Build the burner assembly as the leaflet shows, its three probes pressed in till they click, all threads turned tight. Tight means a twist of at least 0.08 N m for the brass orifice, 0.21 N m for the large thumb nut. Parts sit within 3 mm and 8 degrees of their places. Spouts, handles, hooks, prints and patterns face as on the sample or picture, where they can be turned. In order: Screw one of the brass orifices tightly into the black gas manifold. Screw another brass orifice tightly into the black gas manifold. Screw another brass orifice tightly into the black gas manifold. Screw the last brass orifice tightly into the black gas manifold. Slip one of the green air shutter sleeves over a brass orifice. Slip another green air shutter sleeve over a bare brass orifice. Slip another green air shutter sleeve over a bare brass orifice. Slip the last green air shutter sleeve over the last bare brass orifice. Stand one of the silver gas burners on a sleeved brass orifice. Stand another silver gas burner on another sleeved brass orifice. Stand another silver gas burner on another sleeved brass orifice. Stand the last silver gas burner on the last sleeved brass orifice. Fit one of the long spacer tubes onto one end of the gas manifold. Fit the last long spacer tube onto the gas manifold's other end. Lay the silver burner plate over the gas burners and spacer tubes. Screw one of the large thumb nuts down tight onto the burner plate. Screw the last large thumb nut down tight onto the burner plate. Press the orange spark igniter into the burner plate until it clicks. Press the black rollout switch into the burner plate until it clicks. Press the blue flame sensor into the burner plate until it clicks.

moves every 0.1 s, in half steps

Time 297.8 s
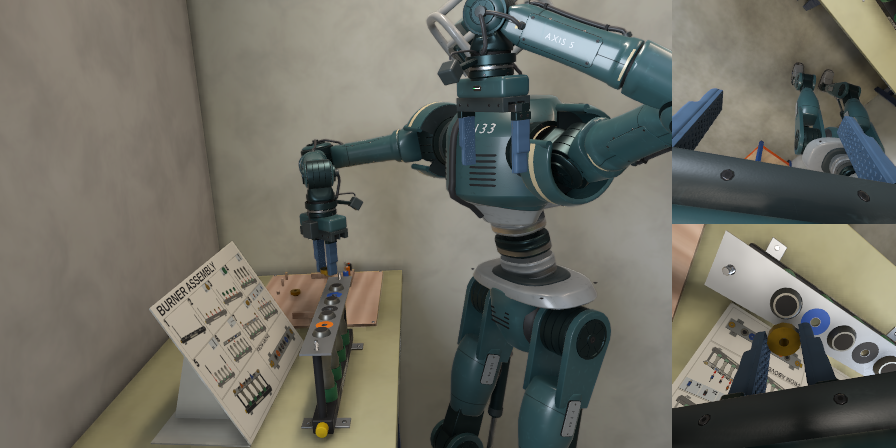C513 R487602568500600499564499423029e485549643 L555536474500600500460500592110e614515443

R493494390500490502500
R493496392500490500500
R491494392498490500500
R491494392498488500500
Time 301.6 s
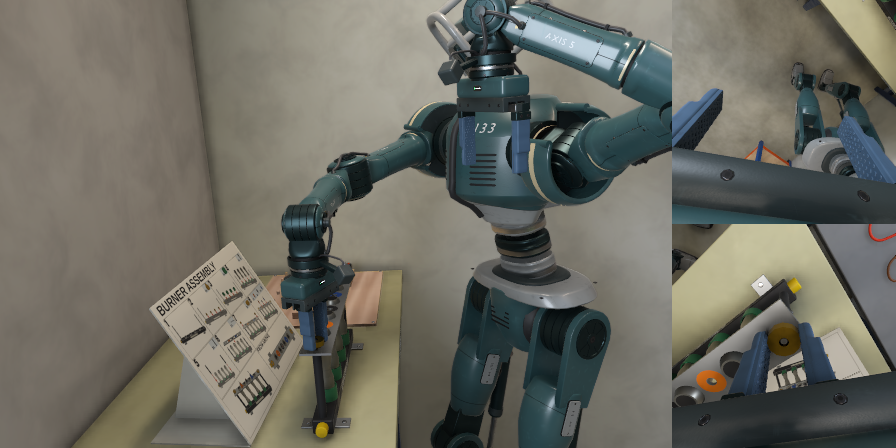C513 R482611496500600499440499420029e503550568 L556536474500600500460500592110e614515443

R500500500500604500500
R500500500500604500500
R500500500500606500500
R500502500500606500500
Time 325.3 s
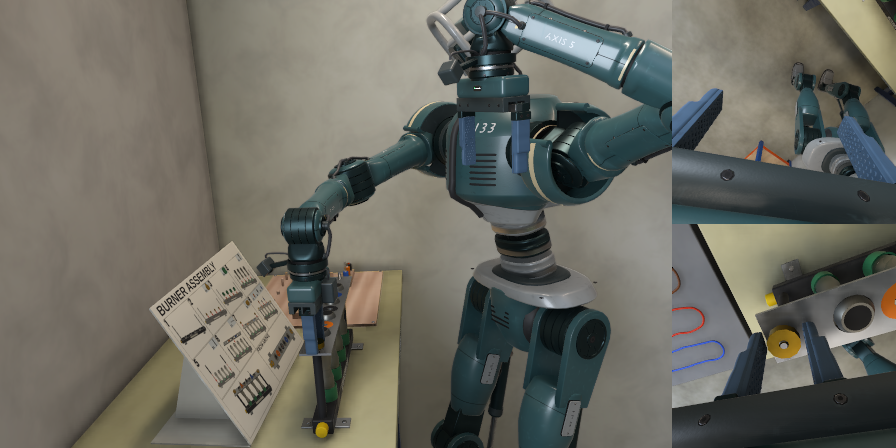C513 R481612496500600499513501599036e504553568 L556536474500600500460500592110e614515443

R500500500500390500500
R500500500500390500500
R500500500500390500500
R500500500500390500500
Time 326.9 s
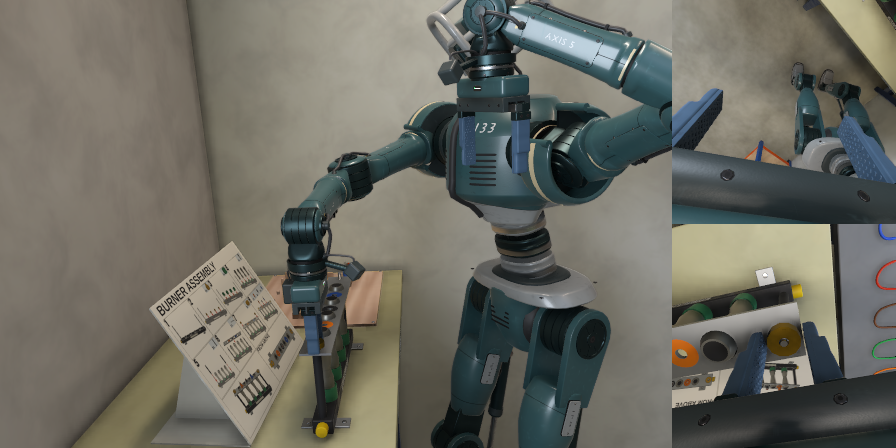C513 R481612496500600499500499400036e504550568 L556536474500600500460500592110e614515443

R500500500500390500500
R500500500500394500500
R500500500500424500500
R500500500500458500500
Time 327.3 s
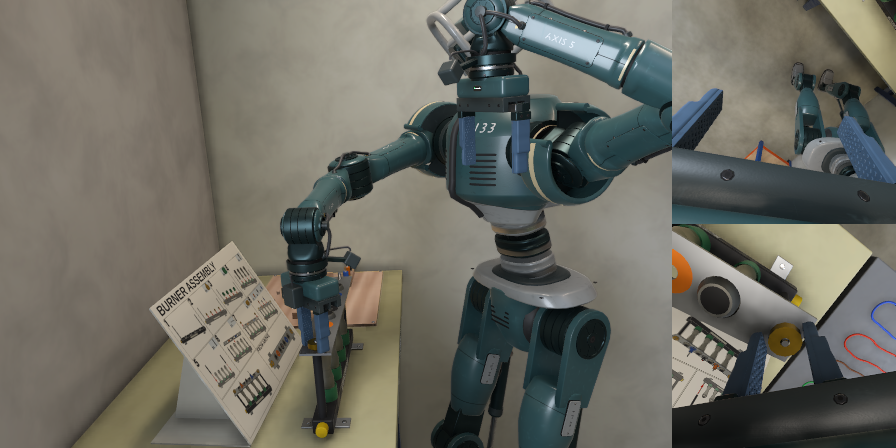C513 R481612496501600499565499424036e504550568 L556536474500600500460500592110e614515443

R500500500500482500500
hold
hold
R500500500500502500464
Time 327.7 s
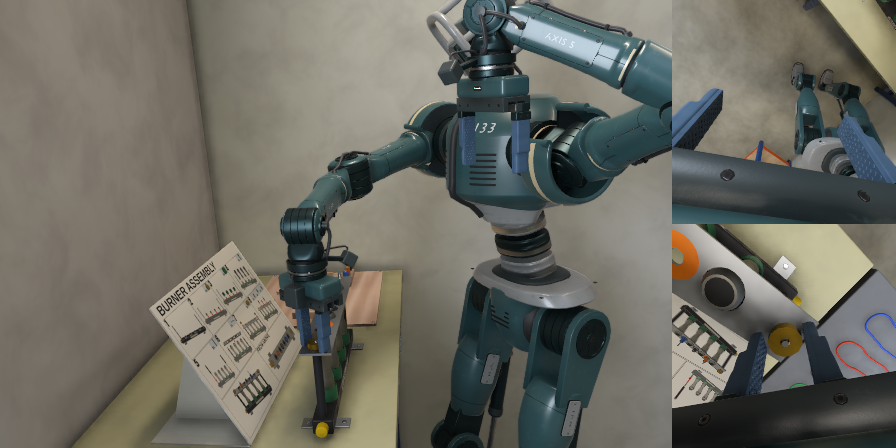C513 R481612496501600499571499430036e504550568 L556536474500600500460500592110e614515443

hold
hold
hold
hold
hold
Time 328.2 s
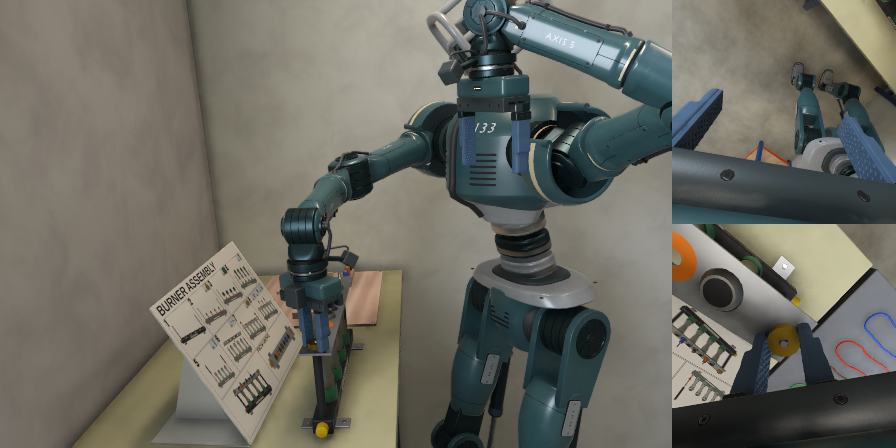C513 R481612496501600499571499429027e504550568 L556536474500600500460500592110e614515443

R498500502500544500500e500508502
R498500502500588500500
R498500502500606500500
R500500502500606500500
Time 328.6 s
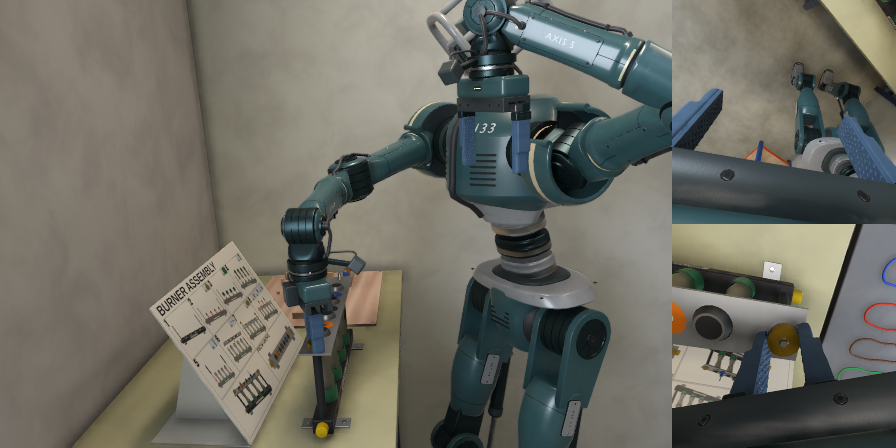C513 R481612496500600499518498402027e504551568 L556536474500600500460500592110e614515443

R500500502500608500500
R500500502500608500500
R498500500500608500500
R498500500500608500500
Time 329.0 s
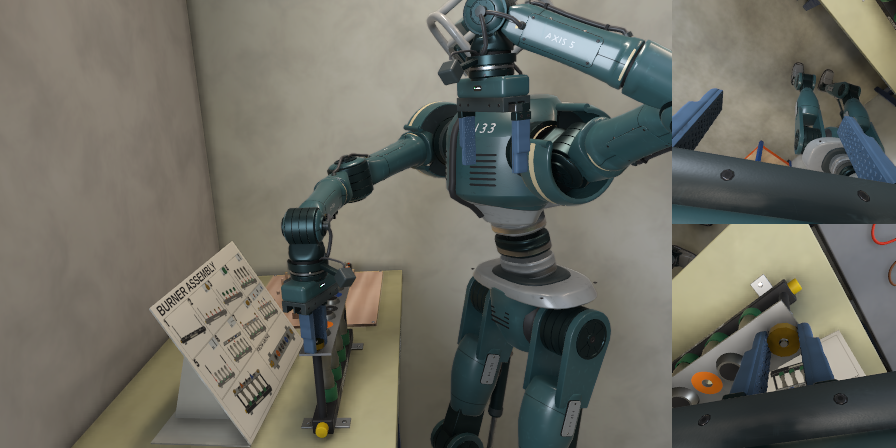C513 R481612496500600499451499413027e504551568 L556536474500600500460500592110e614515443

R498500500500608500500
R498500500500608500500
R498500500500606500500
R498500500500608500500
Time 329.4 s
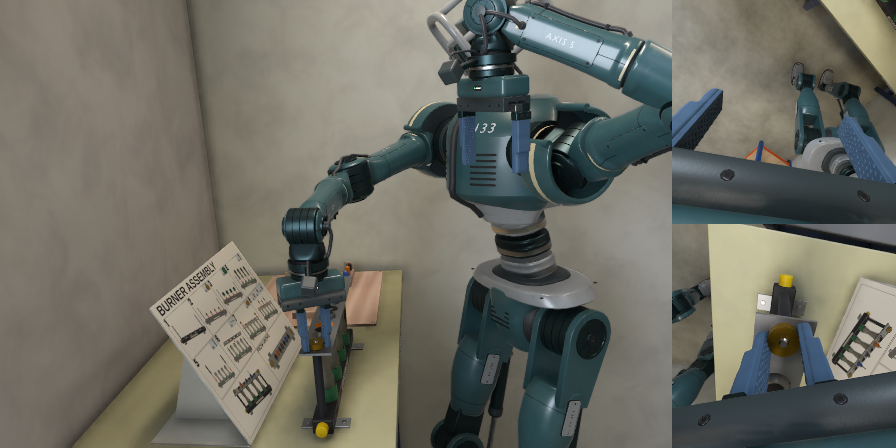C513 R482612496500600499401500483027e504551568 L556536474500600500460500592110e614515443

R498500500500608500500
R498500500500608500500
R498500500500608500500
R498500500500606500500
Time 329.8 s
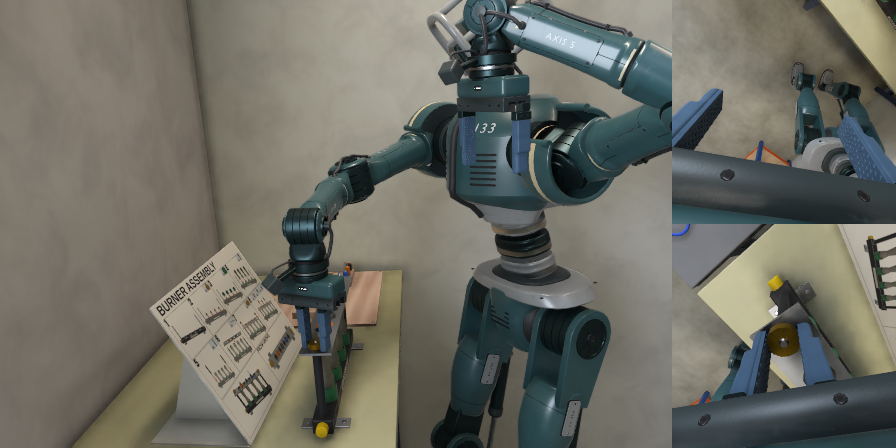C513 R482612496500600499413500550027e504552568 L556536474500600500460500592110e614515443

R498500500500606500500
R498500500500608500500
R498500502500608500500
R498500502500608500500e502510500
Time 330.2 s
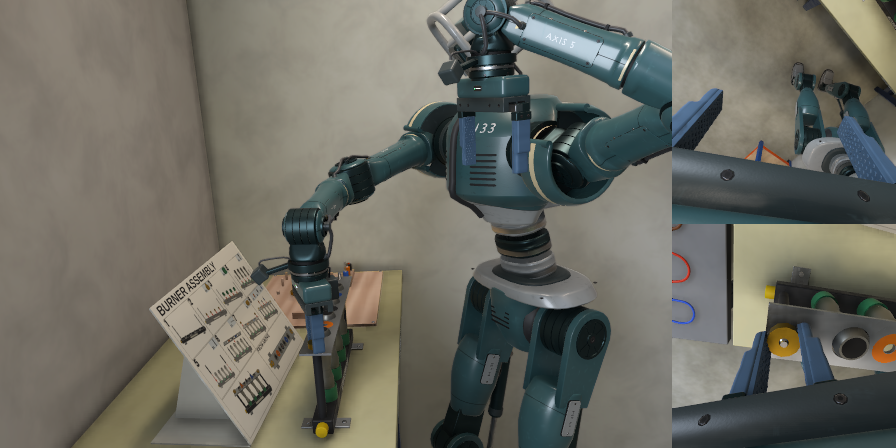C513 R482612496500600499484501599027e504552568 L556536474500600500460500592110e614515443

R498500502500608500500
R498500502500602500500
R498500502500574500500
R498500502500544500500
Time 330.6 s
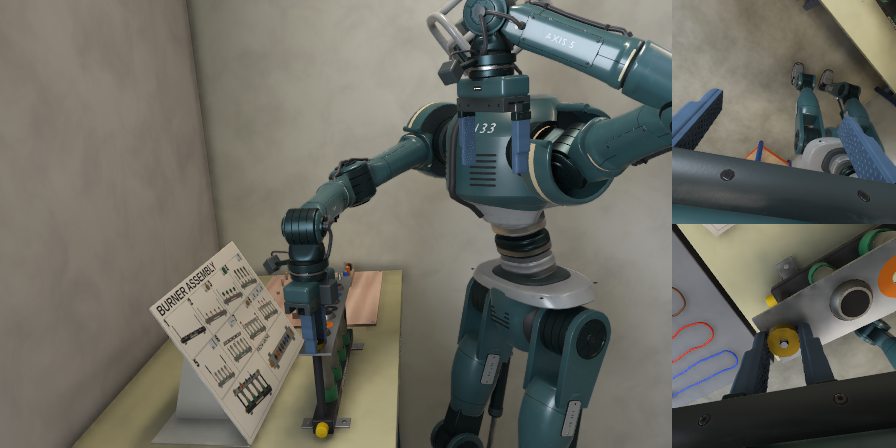C513 R482612496500600499543501590027e505553568 L556536474500600500460500592110e614515443

R498500502500520500500
hold
R498500502500506500500
hold
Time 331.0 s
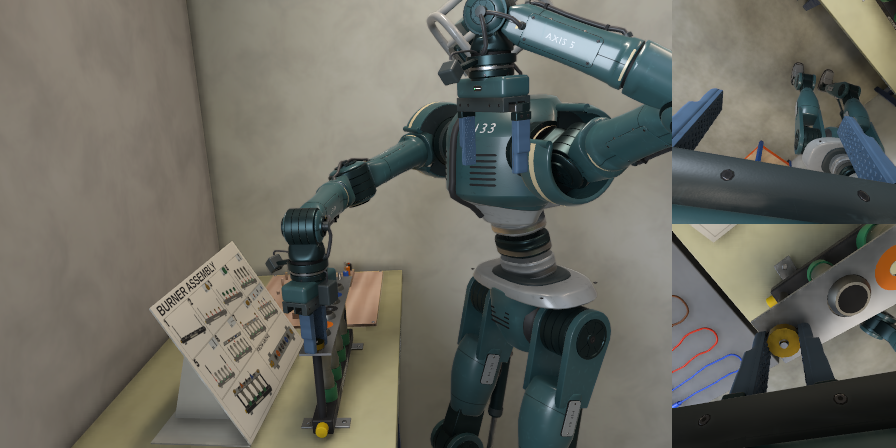C513 R481612496500600499547501588027e504553568 L556536474500600500460500592110e614515443

hold
R498500502500504500510
hold
hold
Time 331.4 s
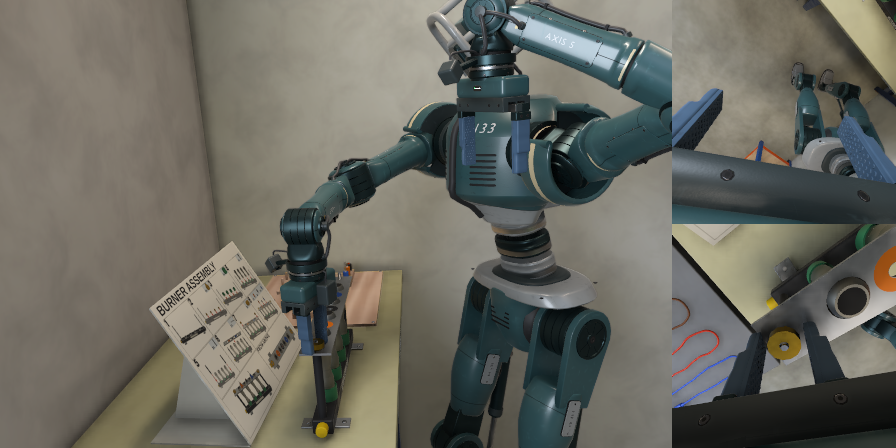C513 R481612496500600499549501587037e504553568 L555536474500600500461500592110e614515443

R502500498
hold
hold
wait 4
R502500498
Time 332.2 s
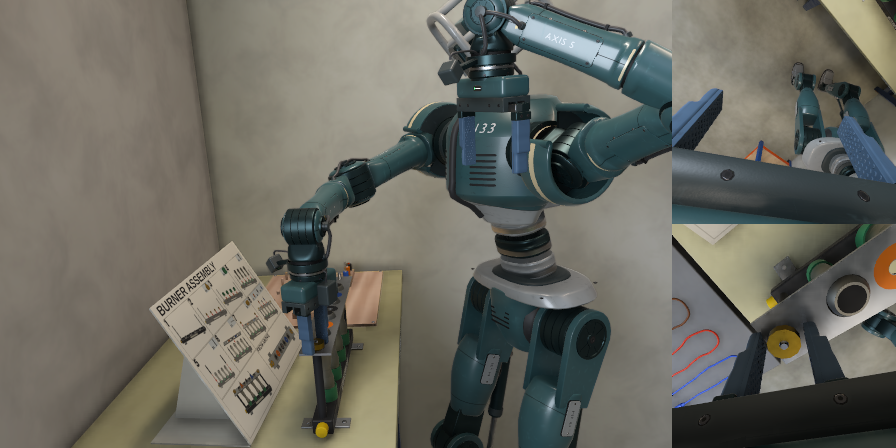C513 R481612496500600499549501587037e504554568 L556536474500600500460500592110e614515443

hold
hold
hold
R500484500
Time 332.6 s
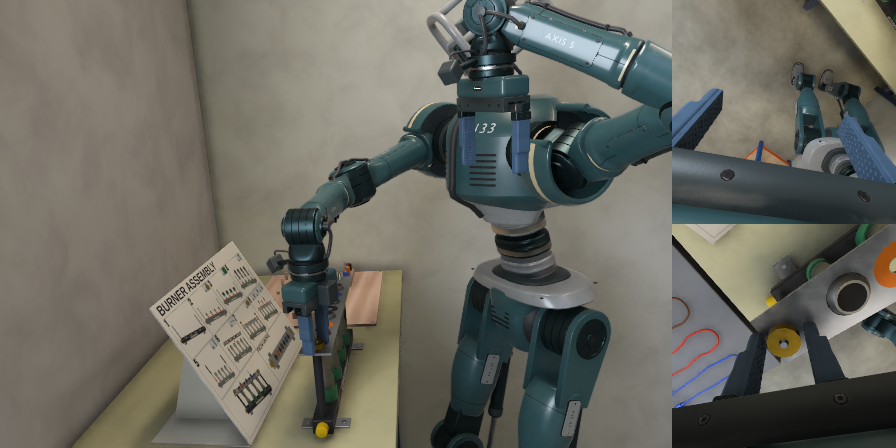C513 R482612496500600499549501587037e505554568 L556536474500600500460500592110e614515443

R499468504500496500509
R495460523500486500500
R492464547500474500500
R486478575500458500500
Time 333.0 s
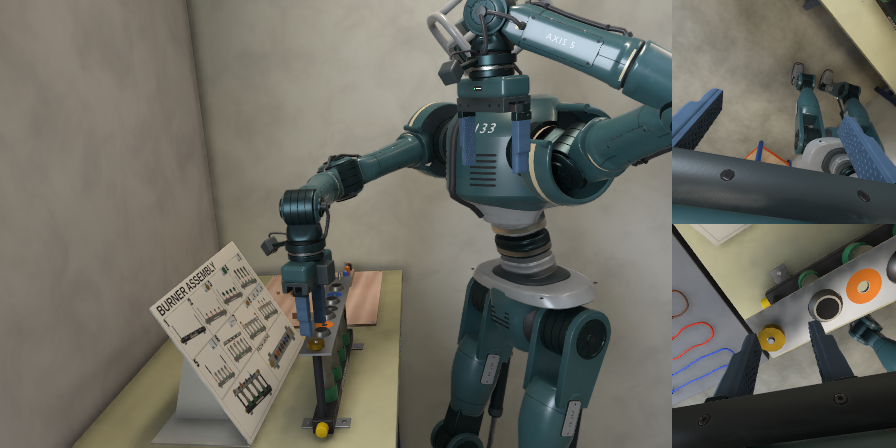C513 R481604503500600499536501593046e498551574 L556536474500600500460500592110e614515443

R485494597500444500500
R484506609500438500500
R484508611502438500500
R484510611502438500500
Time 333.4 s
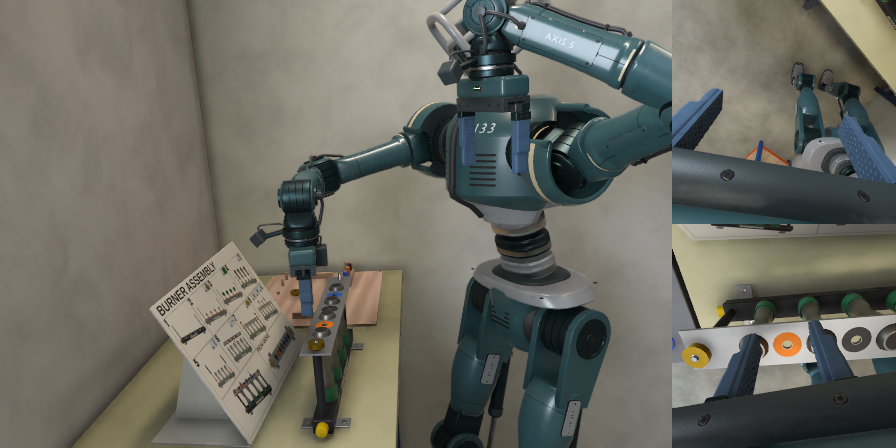C513 R477605526499600499492501600046e486554598 L556536474500600500460500592110e614515443

R486512610502436498500
R484512609502436498500
R484510609502436500500
R484508609500438500500
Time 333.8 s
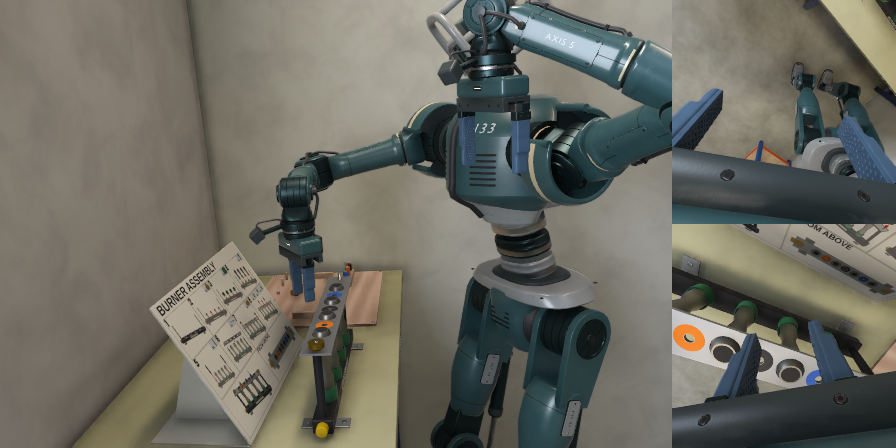C513 R475607549499600499447500585046e482554621 L556536474500600500460500592110e614515443

R484510609500438498500
R484512609502438498500
R484516609502436500500
R485520607502436500500
